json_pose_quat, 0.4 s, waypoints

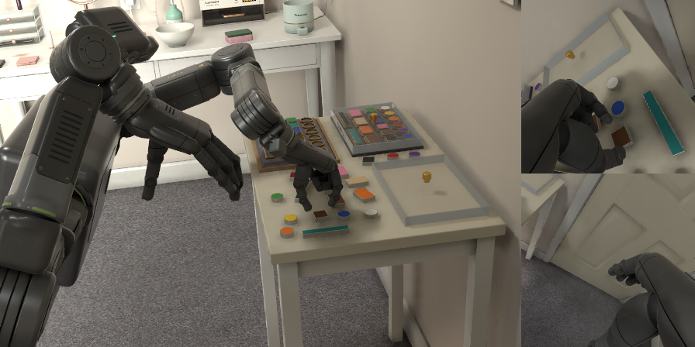R 368 -329 263, 0 0 -100, 100 0 0, 96, tips 15 -12 123, 21 106 124, 4 106 125, -13 107 122, -28 104 102. L 569 15 36, 2 0 -100, -99 -15 -2, 19, tips 15 -23 125, 15 -70 125, 7 -43 73, -10 -41 66, -22 -39 60. Base. Camera 478 -1168 684, -1 90 -44, 100 -2 -8
{"right": {"position": [0.368, -0.329, 0.263], "rotation": [0.002, -0.707, -0.707, 0.000], "gripper": 0.096, "thumb": [0.015, -0.012, 0.123], "index": [0.021, 0.106, 0.124], "middle": [0.004, 0.106, 0.125], "ring": [-0.013, 0.107, 0.122], "little": [-0.028, 0.104, 0.102]}, "left": {"position": [0.569, 0.015, 0.036], "rotation": [0.008, -0.758, 0.652, -0.006], "gripper": 0.019, "thumb": [0.015, -0.023, 0.125], "index": [0.015, -0.070, 0.125], "middle": [0.007, -0.043, 0.073], "ring": [-0.010, -0.041, 0.066], "little": [-0.022, -0.039, 0.060]}, "base": [0.000, 0.000, 0.000]}

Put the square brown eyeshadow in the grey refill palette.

{"right": {"rotation": [0.001, -0.707, -0.707, 0.000]}, "left": {"position": [0.569, 0.014, 0.015], "thumb": [0.015, -0.022, 0.124], "little": [-0.021, -0.039, 0.059]}}
